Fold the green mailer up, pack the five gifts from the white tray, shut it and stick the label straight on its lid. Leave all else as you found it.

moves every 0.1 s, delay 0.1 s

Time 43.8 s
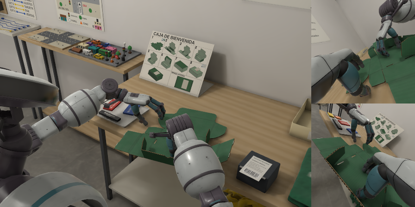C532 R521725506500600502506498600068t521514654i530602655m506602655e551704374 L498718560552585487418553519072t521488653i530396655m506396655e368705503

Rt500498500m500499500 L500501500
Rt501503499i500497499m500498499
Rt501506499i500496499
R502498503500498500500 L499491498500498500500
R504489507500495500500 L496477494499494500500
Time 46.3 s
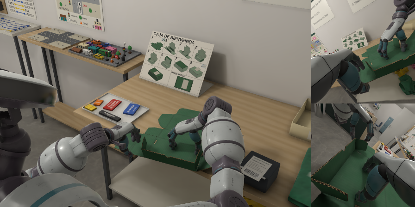C532 R533725512499600501409499542084t521505653i530609654m505610654e550689397 L481717507526594522467530410051t521477653i530407654m506404654e366740467

Rt501500501i500502500 L527498494493501507500t500496500i500504500m500505500
L522497494495501507500t500494500i500504500m500506500
Ri500503500m500501501 L517499494497501507500t500496500i500504500m500505500
L514501494498501506500t500495500i500506500m500506500
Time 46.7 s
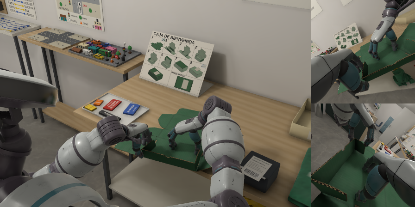C532 R533725512500600501409499542084t521505654i530609654m506610654e550689397 L491717504516598514463519409041t521472653i529412654m506410654e382738470

Ri500504500 L512501494499500505500t500493500i500499500m500508500e517494506
Rt501500500 L510502495500500505500t500490500m500510500
L507504495500500504500t500489500m500511500
Ri500504500m500501501 L506507495501500503500t500499499i500504500m500499500
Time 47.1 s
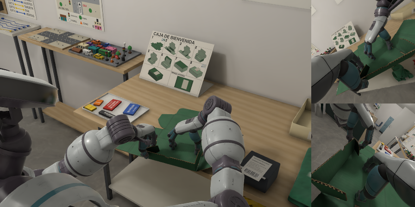C532 R533725512500600501409499542084t521506654i530609655m506610654e550689397 L495717501509599513462515409028t522464653i529412654m506420654e388736471

L505508496502500502500t501495498i500510499m500498499
Ri500505500 L503508497502500501500t501495497i500510498
Rm500501501 Lt501492497i500508498m500501499
L501503501501500500500t501492497i500506498m500502499
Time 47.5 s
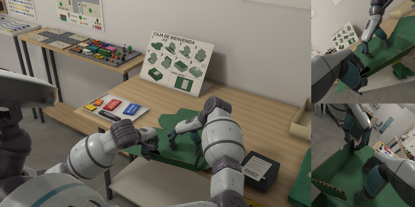C532 R533725512500600501409499542084t521506653i530610655m506610654e550689396 L496719498507599516461517409017t522457651i529420653m506420654e388737470

Lt500498499i500502499m500501499
Lt500499500i500503500m500502500
hold
Lt500498500
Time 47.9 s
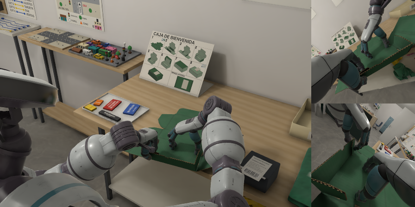C532 R533725512500600501409499542084t521506653i530610655m506610654e550689396 L496719498507598517462518409012t523455650i529423653m506422653e388737470

Lt500496500i500503500m500502500
Lt500495499i500504499m500503499
Lt500495499i500504499
Lt500494499i500505499m500503500
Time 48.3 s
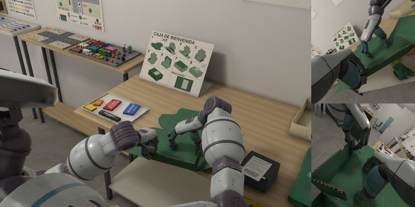C532 R533725512500600501409499542084t521506653i530610655m506610654e550689396 L496719498507598516461518409008t522453650i529425653m506425653e388737470

Rt502499499m500502501 L502502503
Lt501494499i500506499m500502500
L501503503t501492497i500507498m500503499
Lt501490496i500509497m500503499
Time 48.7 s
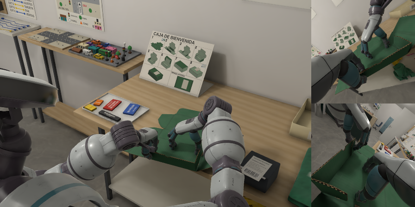C532 R533725512499600502409499542085t521505652i530611655m506611654e550689396 L496719499507598516462518409005t522452651i529425653m506427653e388737470

L501503502t501487496i500510497m500504499
Rt502500501 Lt502484495i500513496m500504499
R500506500i499504500
R500495500m499501501e504493500 Lt502483494i500514495m501506498
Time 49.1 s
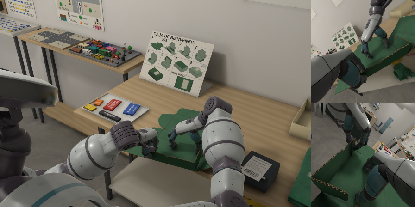C532 R533725512499600501409499542085t521506653i530611655m506611654e550689396 L496719499507598517462518409003t522451651i530426653m506428653e388737470

R500492499499502499500i499500500 L500503503499502500500i500515495
R499493498499505499500t499500500i500497500 L498502505499505500500
R498498497499506499500i501496500m500499499 L496501505500506500500m500506498
R499500497500507500500m501499499 L496501506500507500500
